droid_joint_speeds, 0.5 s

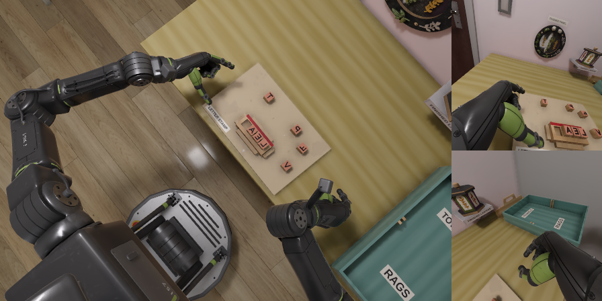R joints 66 33 -69 116 -155 113 -31, 533 -148 162, 58 25 -77, 28 -96 -9, 10, tips 16 28 123, 16 63 124, 7 43 73, -10 40 65, -21 39 59. L joints 12 60 -14 113 65 -41 61, 508 257 128, 23 -74 -63, -96 -29 -1, 71, tips 15 12 123, 15 -105 124, 6 -44 73, -10 -41 64, -22 -39 57. Torso joints 390. Base. Camera 319 19 988, 9 10 -99, 75 -66 0

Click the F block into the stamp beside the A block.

[0.32, -0.80, -0.72, -1.05, 0.43, -0.05, 0.63, 0.80, -0.001, -0.007, 0.003, 0.000, 0.009, 0.003, 0.000, 0.000, 0.001, 0.000, 0.000, 0.001, 0.000, 0.000, 0.002, -0.24, 0.15, 0.25, -0.02, 0.01, 0.11, 0.17, 0.26, 0.000, 0.000, 0.000, 0.000, 0.000, 0.000, 0.001, 0.000, 0.003, 0.000, 0.002, 0.003, -0.001, 0.000, 0.003, 0.001, 0.000, 0.000, 0.000]
